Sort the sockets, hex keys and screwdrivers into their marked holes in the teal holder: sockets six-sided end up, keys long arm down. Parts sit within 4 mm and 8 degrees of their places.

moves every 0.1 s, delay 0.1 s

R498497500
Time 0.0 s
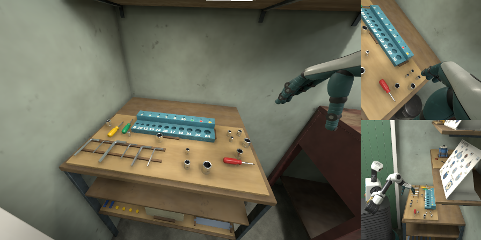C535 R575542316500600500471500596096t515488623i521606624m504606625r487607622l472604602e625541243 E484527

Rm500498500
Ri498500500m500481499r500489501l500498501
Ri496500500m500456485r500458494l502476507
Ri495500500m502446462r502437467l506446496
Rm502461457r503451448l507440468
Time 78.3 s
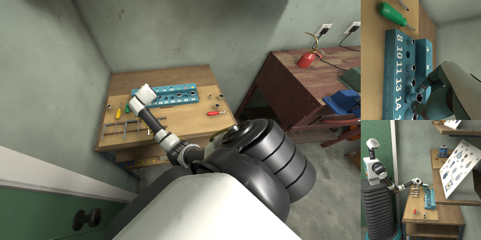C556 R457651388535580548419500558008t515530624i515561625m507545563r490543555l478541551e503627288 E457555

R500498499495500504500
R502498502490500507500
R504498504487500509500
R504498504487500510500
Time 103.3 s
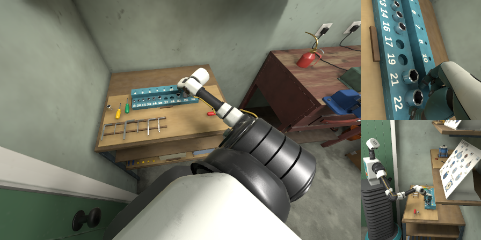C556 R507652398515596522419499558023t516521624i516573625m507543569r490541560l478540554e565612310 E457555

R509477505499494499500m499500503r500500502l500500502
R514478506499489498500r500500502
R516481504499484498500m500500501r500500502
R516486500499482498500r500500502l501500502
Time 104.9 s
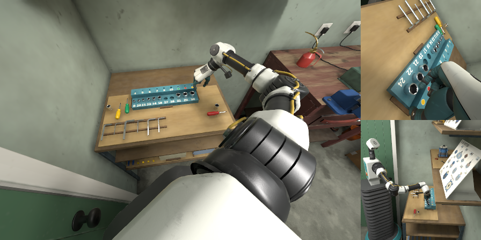C556 R529636397501597523405509470023t515521624i516573625m506543574r490540566l479539559e581579322 E457555

R516497490498481499500
R516498490498481500500
R516498489498481501500
R516499489498481501500
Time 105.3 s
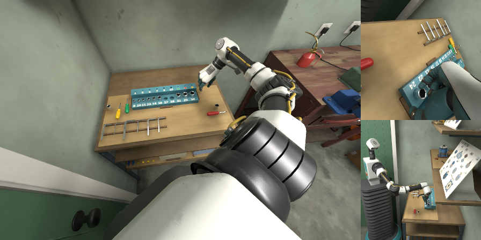C556 R536635393496598520417508444023t515521624i516573625m506543574r490540566l479539559e578580324 E457555

R517499488499481501500
R517501486499481502500
R519502485499481502500
R520504484499481503500
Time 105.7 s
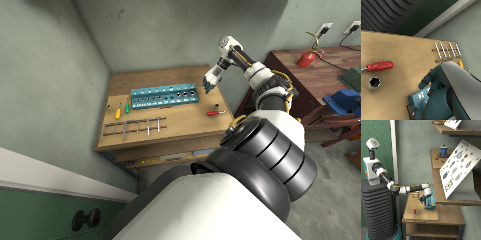C556 R543636389488598516436504423023t515521624i516573625m506543574r490540566l479539559e577581325 E457555

R522508481500481504500
R521514480500484504500
R520520480500488503500
R514522484500493503500
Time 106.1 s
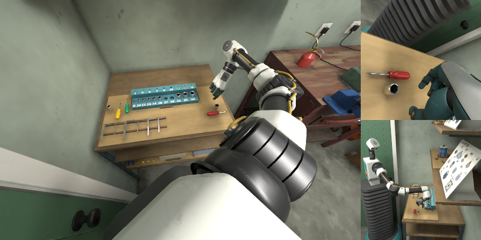C556 R552640382479597511458501409023t515521624i516573625m506543574r490540566l479539559e579579323 E457555

R507518491500497501500
R501511496500499500500
hold
hold
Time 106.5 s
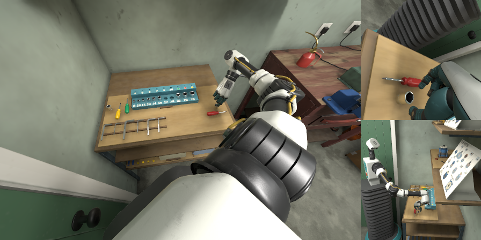C556 R556649378475596509465500406023t515521624i516573625m506543574r490540566l479539559e580582322 E457555

R499498498
hold
R499501498t500502500i500499500
R499505498t500507499i500494499m500500498r500500498l500500499
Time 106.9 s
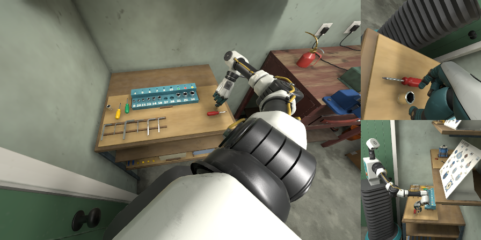C556 R556649378475596509465500406023t515521624i516573625m506543574r490540566l479539559e580582322 E457555

R499509497t500502500i500499500m499500500r500499500l500499500
R499510497t499498501i499501501m500500501r500500501l500500501
R499510498l500500501
R499508498t500498500
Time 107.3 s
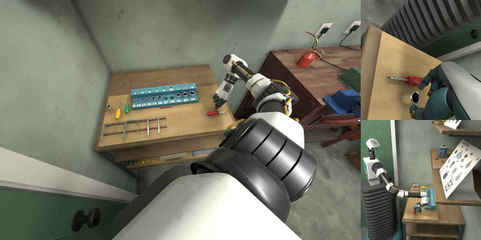C556 R556653378475596509465500406021t515522624i515572625m506543574r490540566l479539560e578585321 E457555

R499505498
R499501498
hold
hold
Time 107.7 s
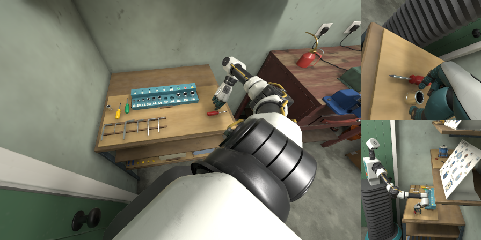C556 R556656378475596509465500406022t515521624i515573626m506543574r490540566l479539560e576588321 E457555

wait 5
Rt500505500i500493499
hold
Ri500494500
Rt500504500i500496500
Ri500496500
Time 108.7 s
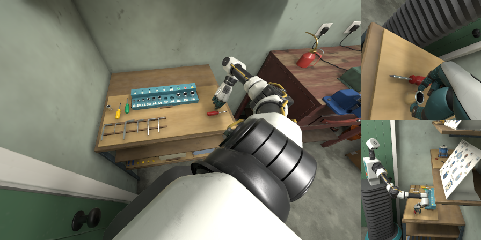C556 R556656378475596509465500406015t515526624i515567625m507543574r490540566l479539560e576588321 E457555

Rt500499500i500498500
Rt500504499i501494499m500500499r500500499l500500499
Rt501509498i502490497m500500497r500500497l501500497
Rt501511497i502490497
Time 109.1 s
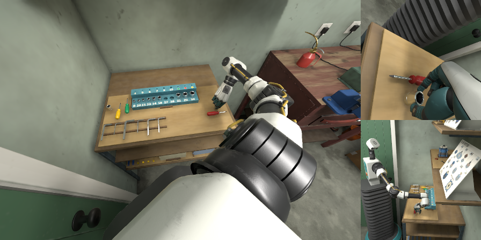C556 R556656378475596509465500406013t515526624i515564626m507543574r490540566l478539559e576588321 E457555

Rt501512497i501489497m500500497r500500497l501501497
R499493498i501490497m500500497r500500497l501500497
R498485497m500500497r500500497l500500498
R492477499501501501500m500500497r500500497l500500498
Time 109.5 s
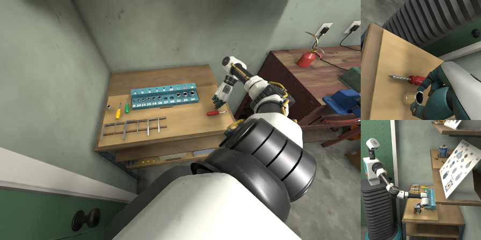C556 R556654377475596509465500406012t515527624i515564625m507544569r490540561l479539555e578586321 E457555

R481473502501502502500
R468474505502503503500m500500497r500501497l500501498
R457477508503505504500
R451481510503506505500m500500497l500501498
